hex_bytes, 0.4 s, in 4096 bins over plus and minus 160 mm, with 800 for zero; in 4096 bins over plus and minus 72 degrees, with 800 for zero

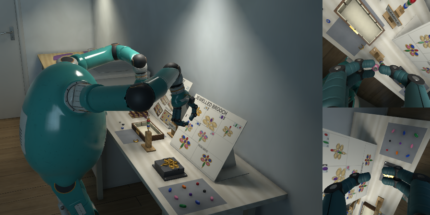R 123 577 1409, 33 94 6, -71 29 -65, 22, tips 0 -20 130, 12 19 131, -12 19 130. L -72 630 1752, 13 99 -1, 91 -12 -40, 6, tips 0 13 129, 12 -10 131, -12 -10 130. Base. Camera 846, 1 34 94, 100 -2 0

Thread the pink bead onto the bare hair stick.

800800800800800800D3F8008008008008008008008008006649397C98B07BD806F7C800800800800800800800800800800800800
